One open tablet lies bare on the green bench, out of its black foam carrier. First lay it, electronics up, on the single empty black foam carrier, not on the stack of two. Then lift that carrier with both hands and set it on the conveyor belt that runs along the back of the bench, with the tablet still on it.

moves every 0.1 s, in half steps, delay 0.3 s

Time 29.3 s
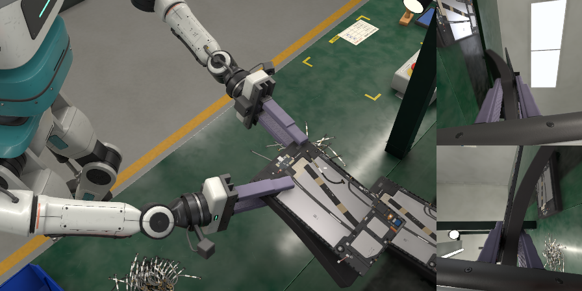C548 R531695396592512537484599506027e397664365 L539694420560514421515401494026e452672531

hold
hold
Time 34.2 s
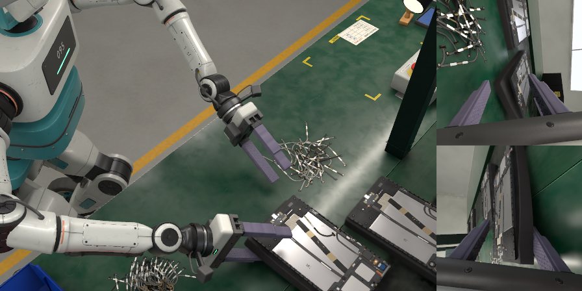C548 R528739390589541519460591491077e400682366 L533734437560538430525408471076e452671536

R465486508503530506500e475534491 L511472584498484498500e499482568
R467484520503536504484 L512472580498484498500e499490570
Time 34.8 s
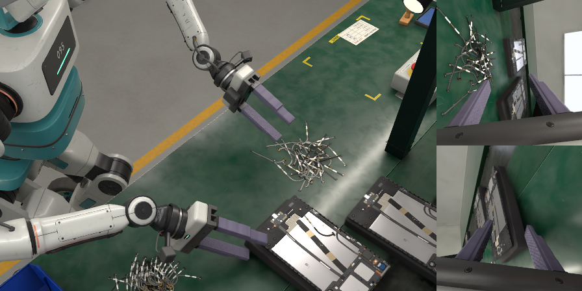C548 R516737387588547497453588503064e389690362 L536726462572535440527406478076e452661557

R519516555504536513500e605568558 L500502500
R525518554504536515496e609572577
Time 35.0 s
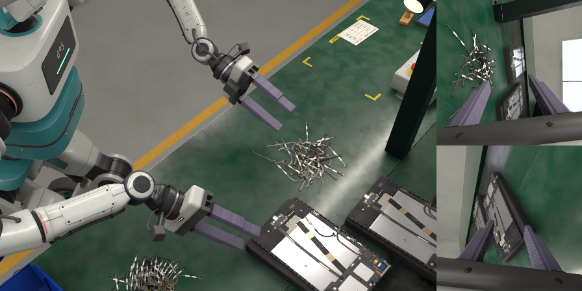C548 R513735392585549482453587513060e393690363 L537723470575534444527406480076e451661561

R532520548504536515500e602560588
R535522541506534515496e589544592
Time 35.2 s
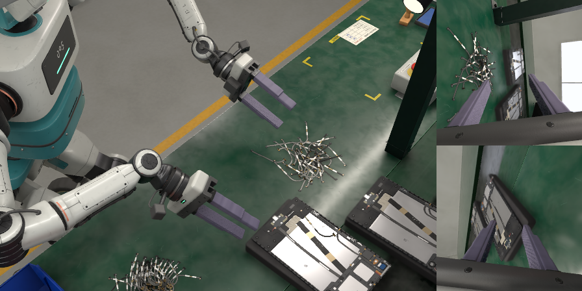C548 R513736398580552472452585520052e403694367 L538722471576534444527406480076e451661562

R530518530504528513500e566526579
R521512523503520508500e547510560
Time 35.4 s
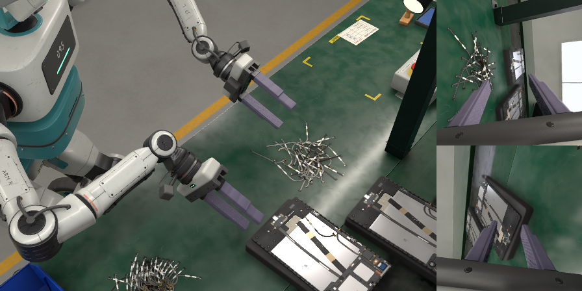C548 R516738404573557463450582528048e415702375 L538722471576534444527406480076e451661562

R510504513e522504531
R503500504500502500500
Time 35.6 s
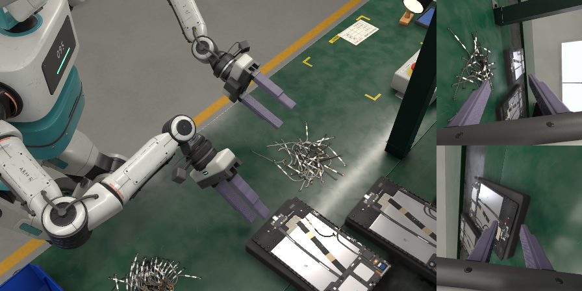C548 R520740409564562455450578537044e425707385 L538723471576534444528406480076e451661562

hold
hold
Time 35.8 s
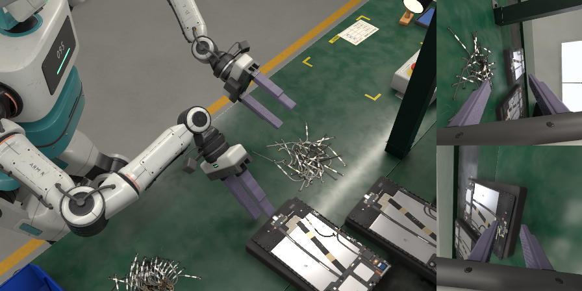C548 R523742411558565451450576542044e431708392 L538723471576534444528406480076e451661562

R507502495
R516504488
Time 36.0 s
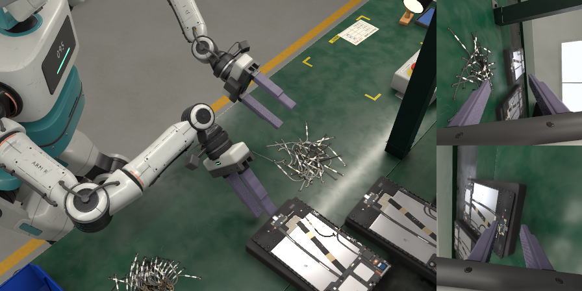C548 R523742412557566451450575543044e431709393 L538722471576534444527406480076e451661562

R526506483
R533506478
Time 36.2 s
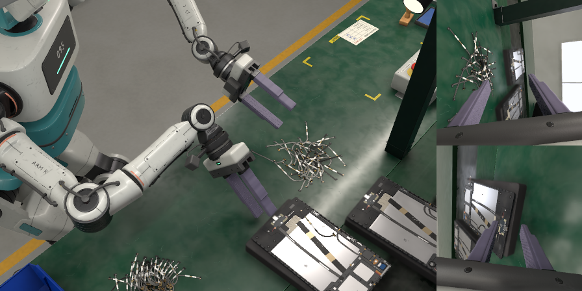C548 R523742412557566451450575543044e431709393 L538723471576534444527406480076e451661562

R536504472
R539502467
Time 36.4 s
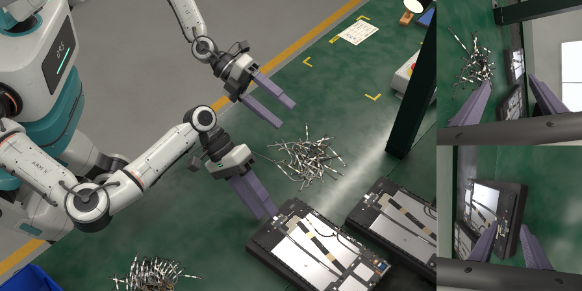C548 R524743411557566451450576543044e431709393 L538723471576534444527406480076e451661562

R545502461
R548502460
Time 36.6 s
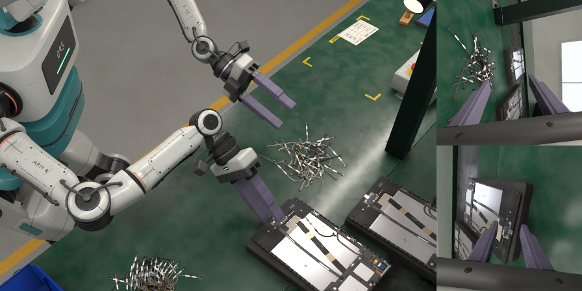C548 R528743408557566451450575543044e432709394 L538723471576534444527406480076e451661562

R548502458
R550502456500502498500
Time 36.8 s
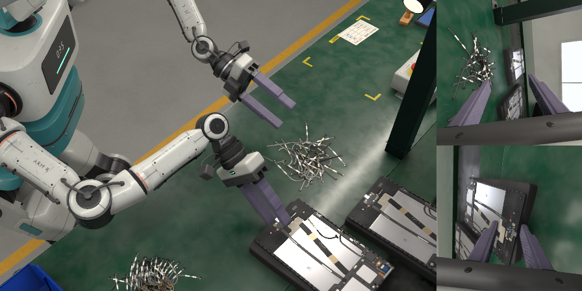C548 R531743406557566451450575543044e433708395 L537722471576534444527406480076e451661562

R550500458
R548500460498502498500
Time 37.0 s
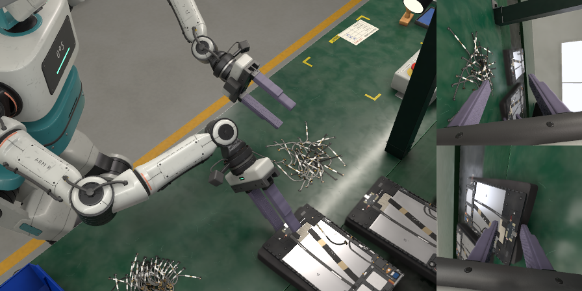C548 R537743402557566451450575543044e434707397 L538722471576534444527406480076e451661562

R548502460
R547502464
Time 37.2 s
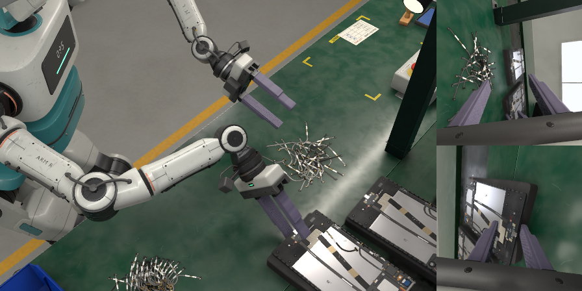C548 R542743397557566451450575543044e436706399 L537722471576534444527406480076e451661562

R536502470498502500500
R525502479
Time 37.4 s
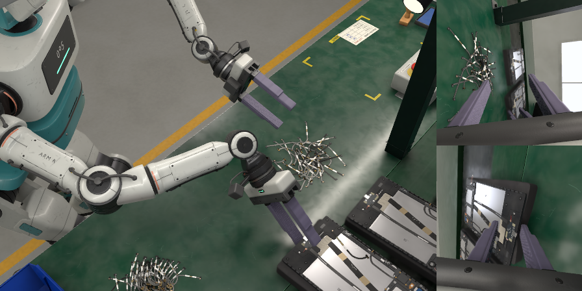C548 R547743393556566450450575544044e438705403 L538722471576534444527406480076e451661562

R514502488
R505502493500500498500
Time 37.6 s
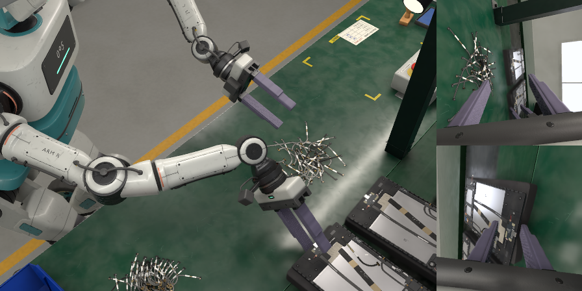C548 R552743389556566450451575544044e440703408 L538722471576534444527406480076e451661562

hold
R500502498
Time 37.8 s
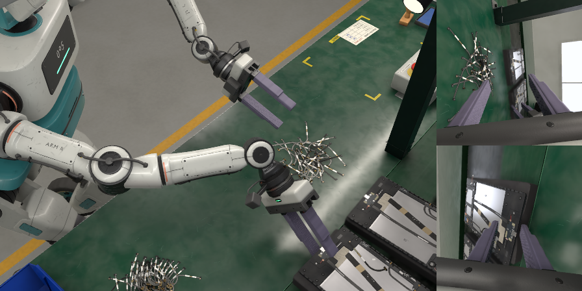C548 R554743387555566449450575544044e442702413 L538722471576534444527406480076e451661562

L500500500500500500504
R496502503 Le499502504
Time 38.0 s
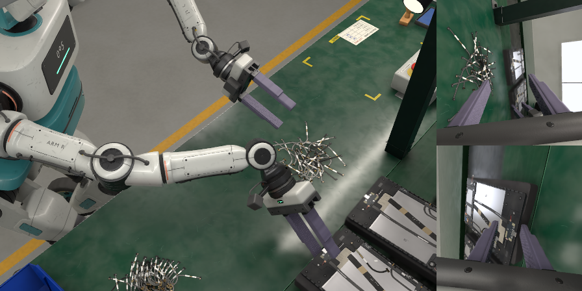C548 R555743386556566450451575544044e443701413 L538722471576534444527406480076e451661562

R489502511 L500496502500500500516e499502508
R477496519 L498494502e499500510
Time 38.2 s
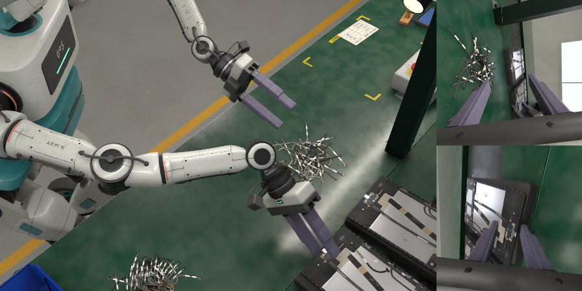C548 R555743386556566450451575544044e443701413 L538722471576534444527406480076e451661562

R466488528500500500504 L498492502500500500512e499500510
R459472535 L496492501e499500510
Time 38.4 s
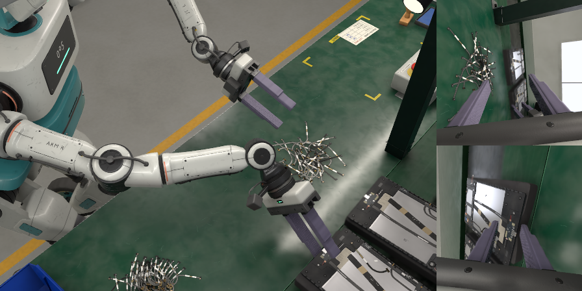C548 R555743387556566450451575544044e442702412 L537722471576534444527406480080e451661563

R457460537500500500532 L496492503502500500508e499500510
R457446537 L498490504
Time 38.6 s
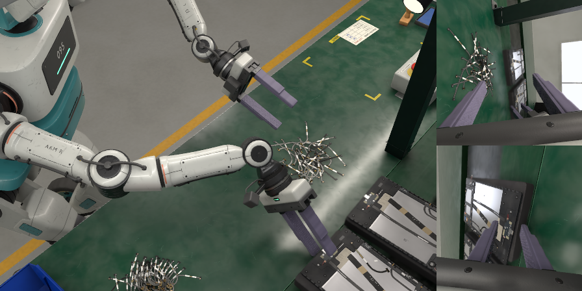C548 R552743389556566450451575544044e441703409 L537722471576534444527406480092e451661564

R459440535500502500540 L498490504500500500512
R461438535500500500536 L498490504
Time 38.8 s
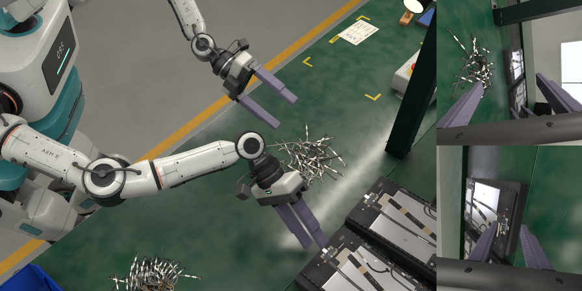C548 R548740392556566450451576544047e439704404 L537721471576534444528406480104e451661565

R463438534500500502531 L498490504500500500504
R470448526 L496492501
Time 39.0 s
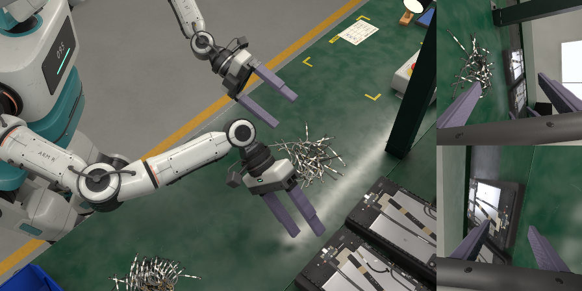C548 R544735396557565450451576543076e437702401 L537720472576534444528406480112e451661565

R479464520
R489482509 L500498500
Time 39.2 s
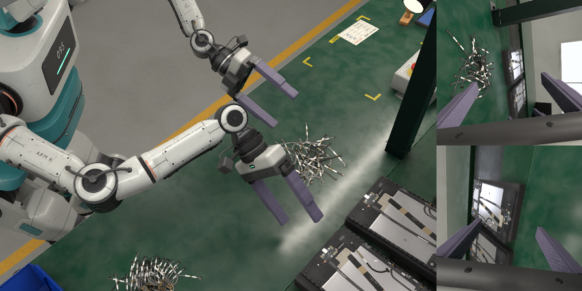C548 R539728400557565449452576543112e437700399 L536719472576534444528406480124e450660566

hold
L500500500
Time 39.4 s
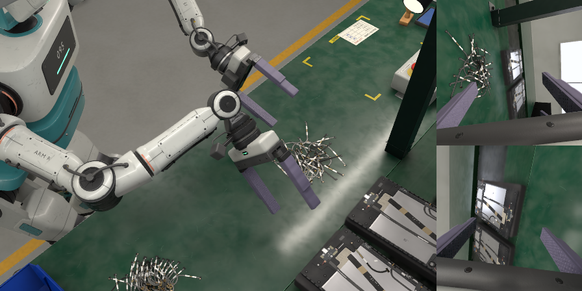C548 R536722403556565449451576543128e437698399 L536718472576534444528406480128e450659566

hold
hold
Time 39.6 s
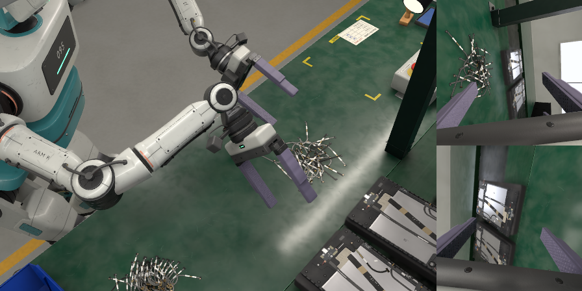C548 R535720405556565449451576543128e437697399 L536718473576534444528406480128e450659566

hold
hold
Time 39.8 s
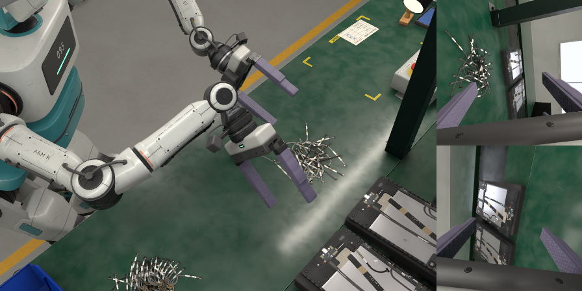C548 R535720404556566449451576543128e437697399 L536717473576534444528406480128e450659566

hold
hold
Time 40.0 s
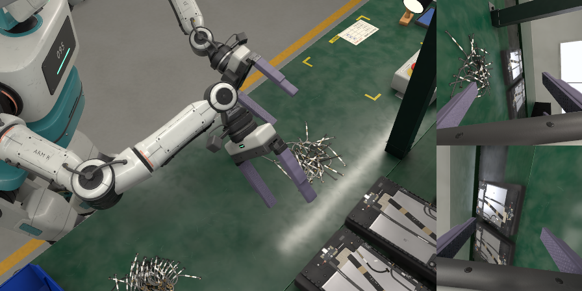C548 R535720404556566449451576543128e437697399 L536718473576534444528406480128e450659566

hold
hold
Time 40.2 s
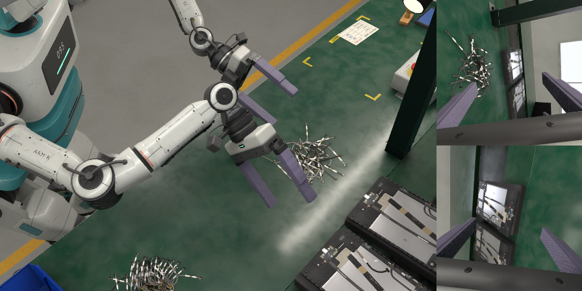C548 R535720404556566449451576543128e437697399 L536718473576534444528406480128e450659566

hold
hold
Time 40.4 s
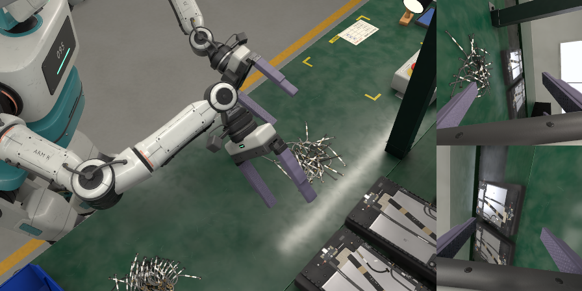C548 R535720404556566449451576543128e437697399 L536718473576534444528406480128e450659566

done
